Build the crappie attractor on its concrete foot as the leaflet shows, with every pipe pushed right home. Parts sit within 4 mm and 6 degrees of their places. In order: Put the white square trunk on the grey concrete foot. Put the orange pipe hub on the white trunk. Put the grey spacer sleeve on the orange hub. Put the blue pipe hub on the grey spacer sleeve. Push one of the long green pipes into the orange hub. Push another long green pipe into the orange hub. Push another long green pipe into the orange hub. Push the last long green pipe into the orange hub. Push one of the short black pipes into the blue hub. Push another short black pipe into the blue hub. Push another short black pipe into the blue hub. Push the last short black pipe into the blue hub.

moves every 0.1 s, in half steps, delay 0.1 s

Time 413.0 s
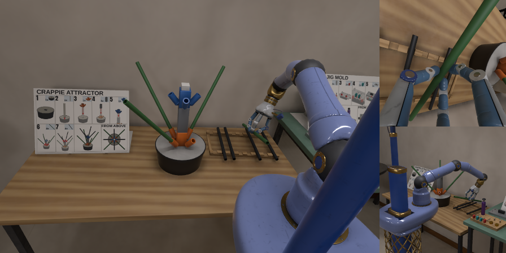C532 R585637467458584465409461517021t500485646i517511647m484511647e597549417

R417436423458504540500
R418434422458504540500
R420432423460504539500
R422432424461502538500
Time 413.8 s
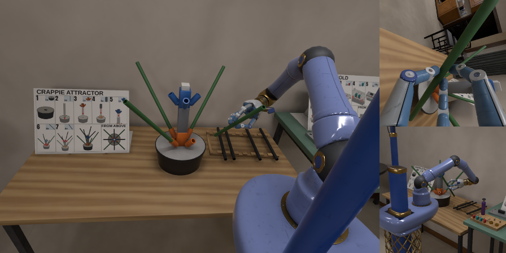C532 R550605432426519435439439551021t500485646i517511647m484511647e597537413

R449436428466496534500e535496493
R460454445473496527500e539510498
R467474465479496519500e531520504
R475500487487498513500
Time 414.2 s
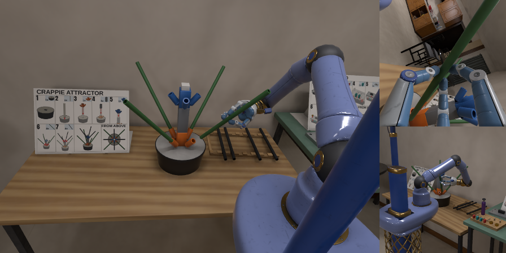C532 R541595420427494432449439561021t500485646i517511647m484511647e602536411

R482514504
R491514505
hold
R500500500
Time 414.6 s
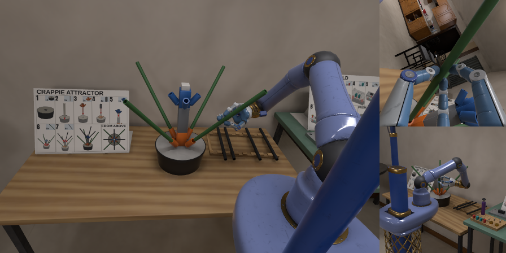C532 R538597420427489432451440563021t500485646i517511647m484511647e603541414

hold
hold
R497502502
R495506504
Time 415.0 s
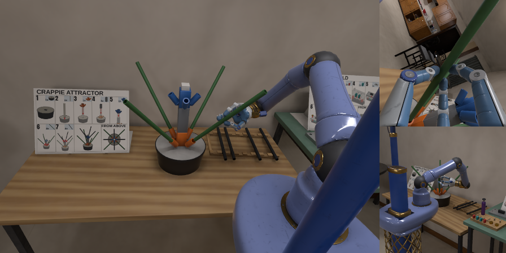C532 R538597420427489432451440563021t500485646i517511647m484511647e603542414

R492510506
R492510506
R492510506
R492512506
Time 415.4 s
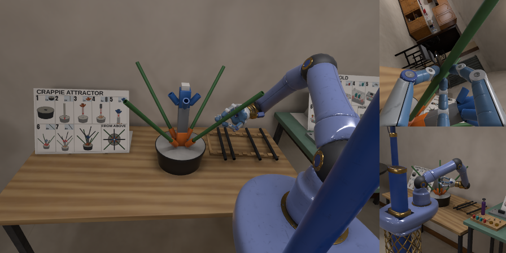C532 R536599422427489432451440563021t500485646i517511647m484511647e602544415

R489518509
R486524511
R481530512
R480532513
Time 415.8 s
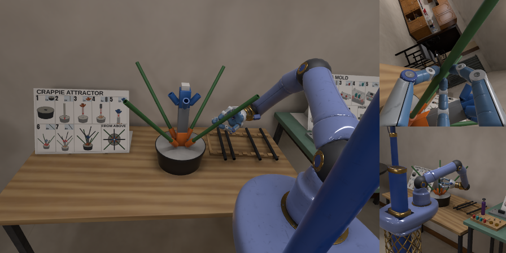C532 R534604424427489432451440563021t500485646i517511647m484511647e600550417

R484526512
R489518509
R492512506
R495510504
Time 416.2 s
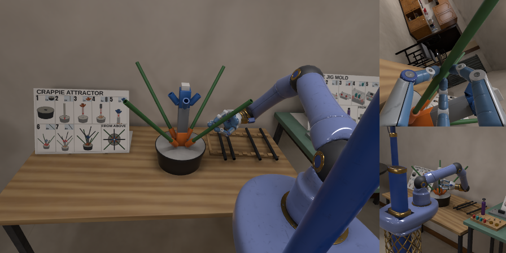C532 R531608426427489432451440563021t500485646i517511647m484511647e599554418

hold
hold
hold
hold
Rt500502501i499499500m499499500
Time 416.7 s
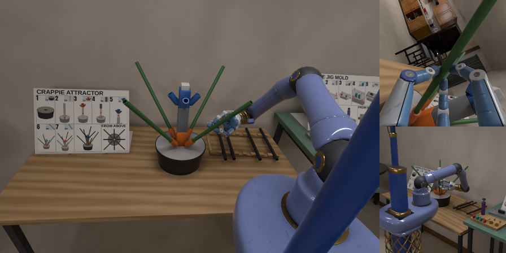C532 R531609426427488432451440563020t500485646i517511647m484511647e598555419

R502506499t500501500m500499500
R505508496t500500499i500499500m500499500
R505506496t500500499i501500500m499500500
Rt500500499m497500500
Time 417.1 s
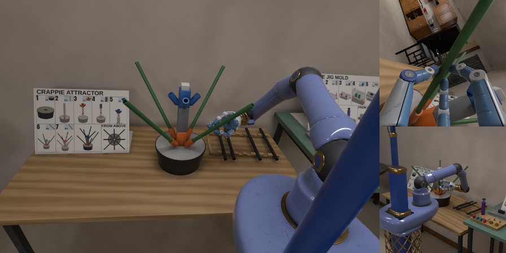C532 R532610425427488432451440563023t500483647i518511647m485512647e599555419

Rt500499499i502501499m496500500
Rt500497499i503502499m495501500
R500500500t500491500i508504499m491502500
Ri506503500m491502500
Ri504501500m492501499
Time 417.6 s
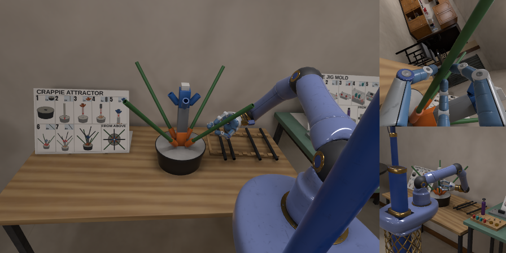C532 R532610425427489432451440563031t500479646i521513647m480514647e599555419

Ri500499500m498500499
R510502510i499499500m501499500
R524504522
R543508535506492498500m502499500e514528502
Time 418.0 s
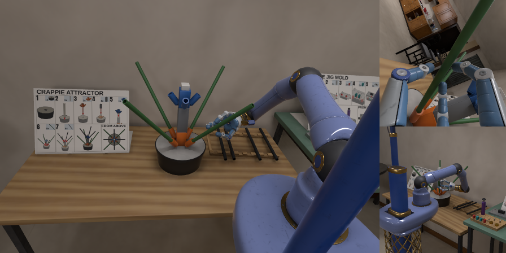C532 R533610427427489432451440563040t500473646i524514647m475515646e600557419

R557512547513484490500e509538505
R561518549522478483500
R558524541532472475500
R547530531538476470500
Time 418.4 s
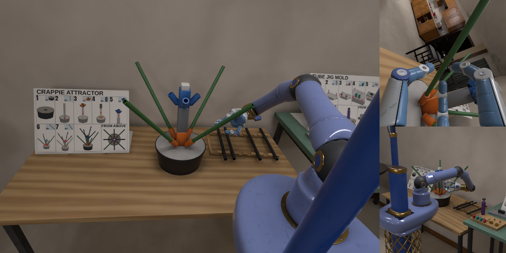C532 R545614436435503424439438549039t500473646i524514647m476514646e599563420

R541532526544484468500
R531534524547492466500
R525536526549498465500
R517540535549500465500
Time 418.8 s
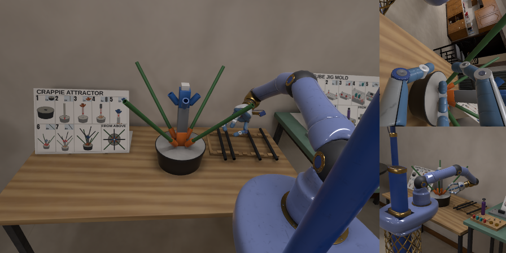C532 R552621441447536423423442526039t500473646i524514647m476514646e596557419

R513542546549498465500
R508546559547498463500
R503550572546498461500
R499552580548498460500
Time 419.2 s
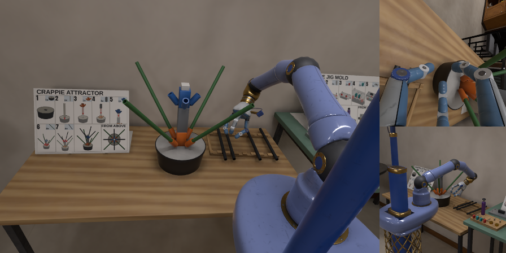C532 R556631451461571441410457508039t500473646i524514647m476514646e591547417

R492554585549500462500
R488552585550502466500
R486552587551504468500
R486552579549504472500
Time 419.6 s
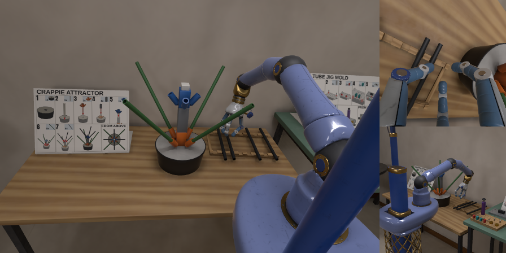C532 R555645471485595472401484497039t500473646i524514647m476514646e577548417

R487550568543504477500
R490546546530504484500
R493538523517504492500
R498524507509502498500
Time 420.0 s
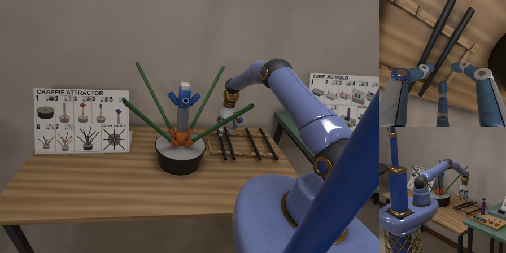C532 R553654483498600496400498497039t500473646i524514647m476514646e571551416

R500512500
R500502500
hold
hold
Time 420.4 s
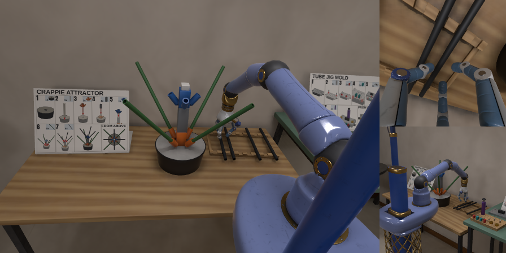C532 R553657484499600500400499498039t500473646i524514647m476514646e570552417

R499512498
R496528498
R496542498499500498500
R497546500
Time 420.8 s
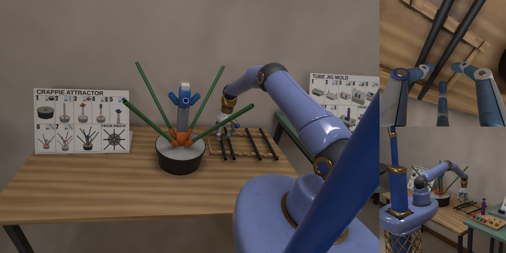C532 R553662484499600499400499498039t500473646i524514647m476514646e569556417

R501538502
R503526500
R504514499
hold
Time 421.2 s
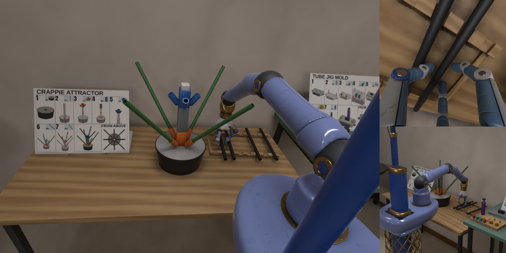C532 R553668484500600499400500498039t500473646i524514647m476514646e569561418

hold
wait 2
Rt500511501i493496500m507496500
hold
Rt500512500
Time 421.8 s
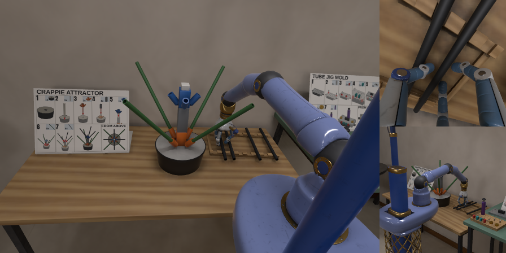C532 R553668484500600499400500498032t500478647i521512647m479512646e569561418

hold
Rt500509498i496497500m504497500
Rt500511496i495496499m506495500
Rt500513494i494494498m507493499
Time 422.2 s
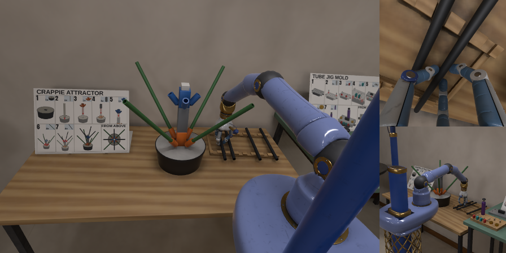C532 R553668484500600499400500498023t500484648i518512648m482512647e569561418

Rt500514492i493492496m509490497
Rt500515491i492490495m508488495
Rt500515490i493488494m506487494
hold
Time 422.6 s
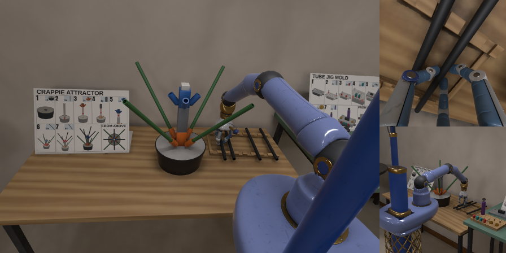C532 R553668484500600499400500498021t500485647i517512647m484512648e569561418

hold
R500478500
R502456499500502500500
R507436492497514505500t500503501i500499500m500499499
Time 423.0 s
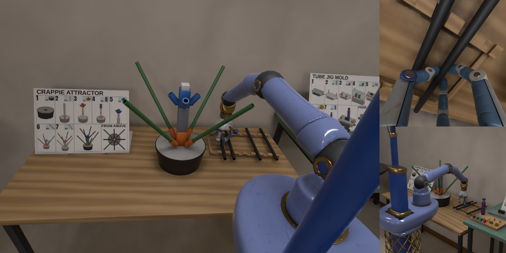C532 R553665484500600499400500498021t500485646i517511647m483511647e569557418

R512426483491526512500t500504501i500498500m500498498
R517418476485540517500t500506501i500497500m500497498
R516416472480548520500t500510498i499495499m501495497
R513416472477552523500t500512496i498493499m502494498e540448486
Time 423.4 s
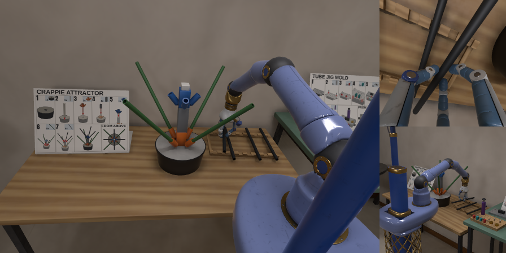C532 R555652481492600495401493515023t500484649i517511647m483511646e574547416

R510414474477552523500t500514493i497491498m503492498e536452484
R503408478474552523500
R497406480472552522500
R488400484470550521500t500502497i499498499m501498501
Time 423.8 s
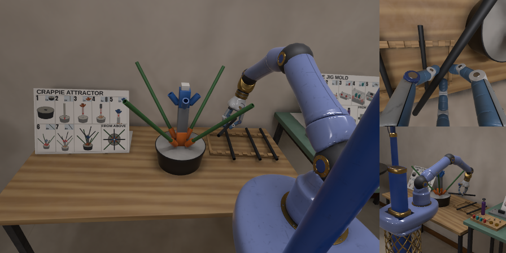C532 R556631475471595486419484556021t500485649i517511648m483511646e583534412

R479398489469548522500t500503495i499496498m501496501
R469398493470548523500i498495497m502495501
R462400497470548526500t500508493i498494496m503493499
R456400502470548526500t500511494i498493496m503493497
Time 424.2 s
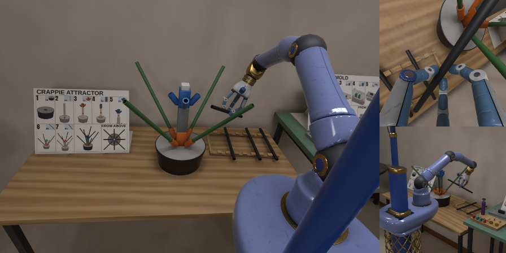C532 R550610473451585481446488583022t500483646i517510646m483510648e587528408

R449400507468546527500t500515495i498493497m502493496
R443406512469546529500
R437408516471546531500
R430410521469544532500t500503500i500499502m500499500
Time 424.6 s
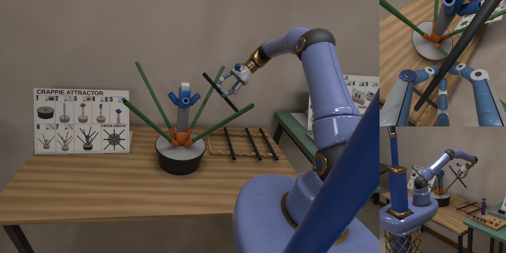C532 R541592474433572483474499597021t500484646i517510645m483510647e589525406

R424414526467542533500t500505500i498497502m501498500
R421420532467542533500t500507499i496495501m501496499
R417424534467542533500t500510498i496493501m502494499
R413428535466540534500t500512495i497492499m502493498
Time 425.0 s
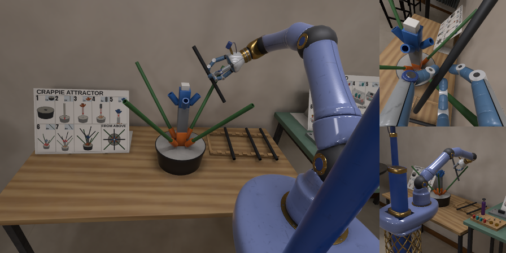C532 R525574480415553492503519598022t500484648i517511648m483511647e588524405

R411434536466538534500t500514493i497490497m503491498
R415444534467538533500
R423452528471534531500
R438470515478526524500t500502498i501498498m501498499
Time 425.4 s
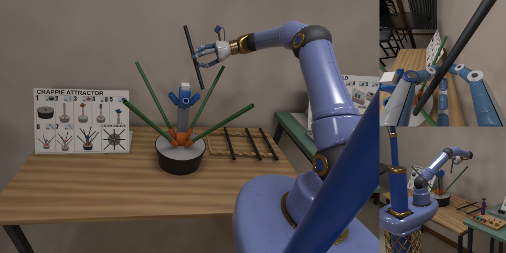C532 R505558488405530508522548585021t500485648i516511648m483511648e583524405

R457488506484520518500t500504496i504499498m501497498
R478506494490512510500t500506495i507499499m501495497
R493516485t500509494i506497498m501494497
R500514487t500511494i503494498m501492497
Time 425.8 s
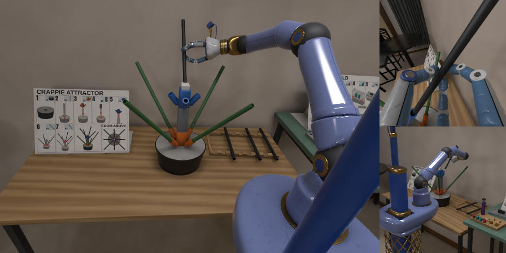C532 R497556489404521516526559577023t500484647i518512647m483511647e582522404

Rt500513495i499492498m502491498
hold
hold
R499504498
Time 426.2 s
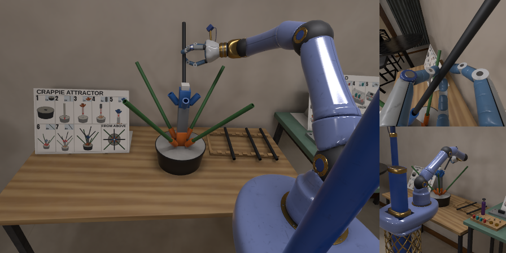C532 R497558487404521517526559576023t500485647i520511646m483511646e583521403

R496510495t500503500i494497501m500497501
R497514492t500504500i494496501m500496501
R500514490t500506500i494496501m501494501
R501512489t500509497i492493498m502493499
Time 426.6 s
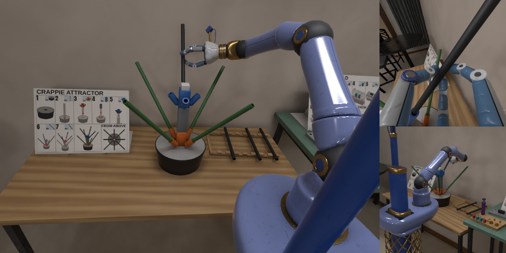C532 R497560486404521517526559576023t500484648i518512648m482511648e583521403

R501512489t500512495i492491496m503492497
R500518484t500514492i494490495m504493496e498492494
R503524478503500500500
R502530470503500500500t500503497i502496497m500501499
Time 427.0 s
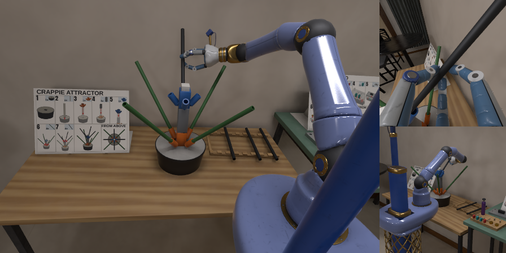C532 R497563484404520517526559576019t500484648i515512648m485509647e584519402

R504532469503500500500t500504497i505494498m497501500
R503528475t500506496i506492498m494500501
R502520483t500510495i502488496m493499501
R501516489t500513495i496485495m498499501
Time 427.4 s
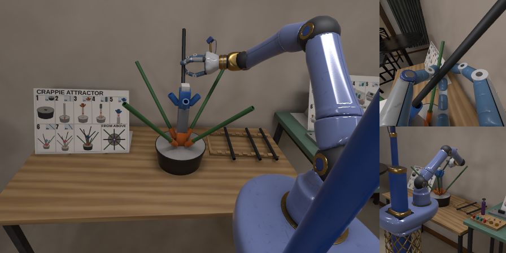C532 R498568479404519518526558577026t500483647i522513648m483510646e585518401

R501512494t500515494i490484494m501500500
R500504500
hold
R500500500t500502500m504496499
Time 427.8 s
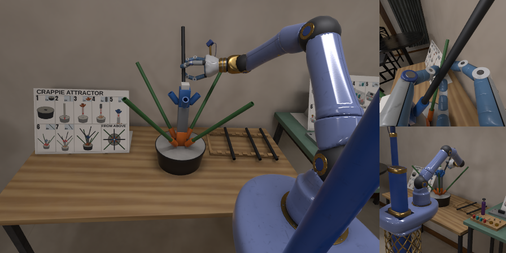C532 R498570478404520518526558577027t500485647i524510647m481513647e585518401

Rt500504499m506493498
Rt500506499m508491497
R500500497498500501500t500511496m507490496
R502500496497502502500t500516493
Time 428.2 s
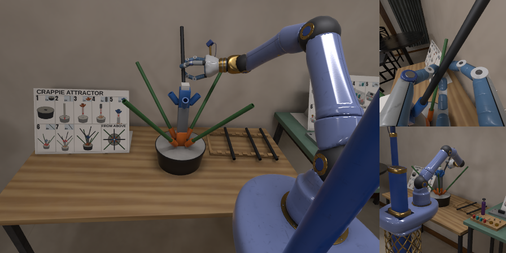C532 R498570478404520518526558577024t500481649i523506646m485509646e585518401

R501502494497502502500t500521489m503494497
R501504494497502502500
R501506494
R502508493t500505498m497500501
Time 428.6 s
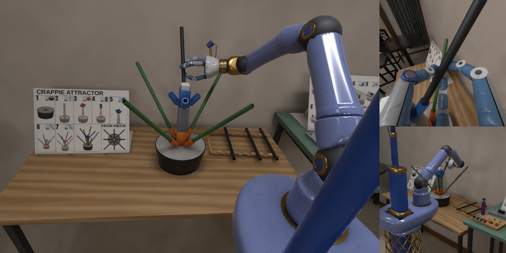C532 R498571477403518519526560575023t500483648i522507646m486510646e586518401

R501508492t500507497m495499501
R501508492t500510496m494498501
R502508493t500514494m494496501
R502508493t500518492m495495500
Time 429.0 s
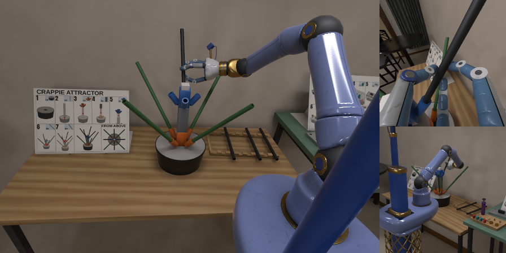C532 R498573476403518519526561575025t500482648i522507646m483511647e586518400

R499510493t500521490m498494499
R499510493
R501510492
R501508492t500502499m504498499
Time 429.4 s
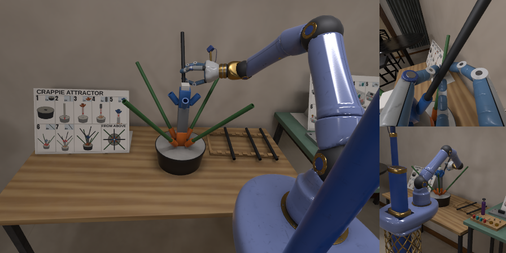C532 R498575474403518519526560575025t500485647i521510647m480511647e587518401

R502508493t500504498m507496498
R501508494t500505497m509494497
R501508494t500511495m509493497
R499506496t500515493m507493497
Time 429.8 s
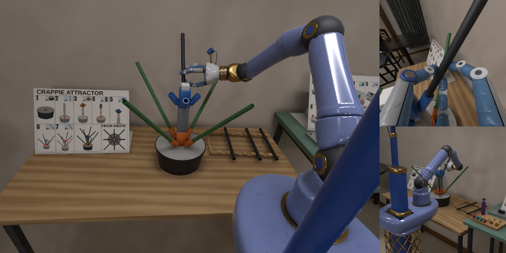C532 R498577473403518519526561575024t500481648i522506646m485510647e587518401

R500504497t500519491m504494497
hold
hold
R501504504t500503499i494493497m497500500
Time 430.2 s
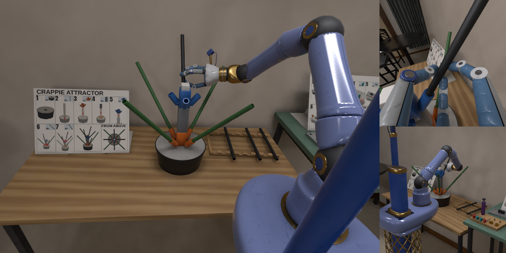C532 R498577472403518519526561575022t500483648i522507646m487510646e587518401

R502508509t500501500i498497499m499500500
Rt500499500i501500500
Rt500500499i502500500
Rt500499499i502500500m499501500
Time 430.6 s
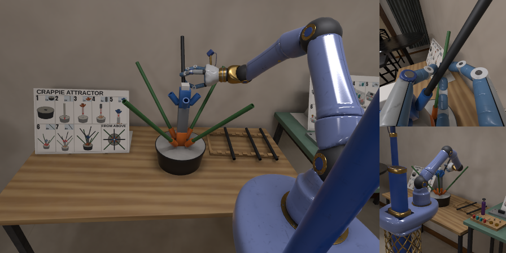C532 R499578473403518519526561575025t500480649i522508647m485510646e587519402

Rt500499499i502500500m498501500
Rt500494499i505503500m495503500
Rt500491499i507507500m493504501
Rt500493499i505507500m493503500
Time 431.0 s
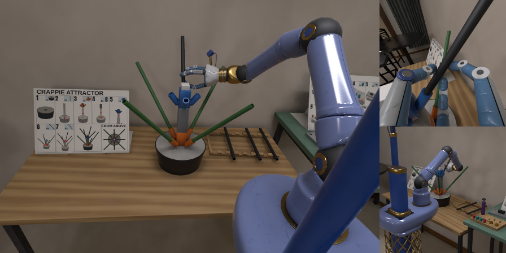C532 R498578473403518519526561575032t500476647i526510647m483512646e587519402

Rt500498499i500504500
R504498499i497501500
R519496495i495499500m499500500
R538494493502498499500t500501500i496498500
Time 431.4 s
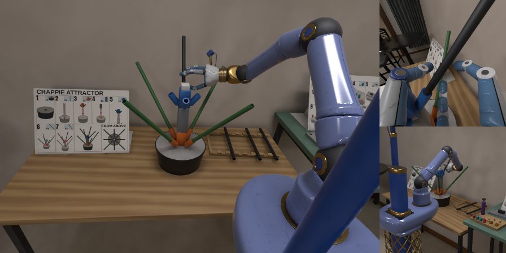C532 R499578473403518519526560575041t500472646i527515647m477514646e588518401

R553496489506492495500
R560502489514484492500i498499500
R559516487523474484500
R557528491531466481500
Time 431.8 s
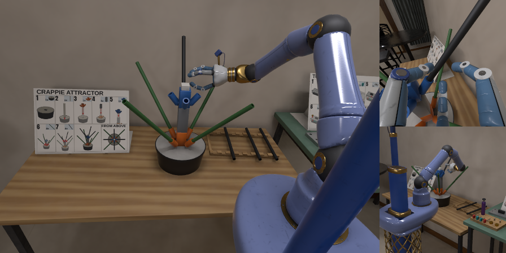C532 R510578471403522513523554581038t500473646i524513647m477514646e592517400

R552536492536460477500
R551540493536458477500
R552544495537458476500
R550548496536458477500
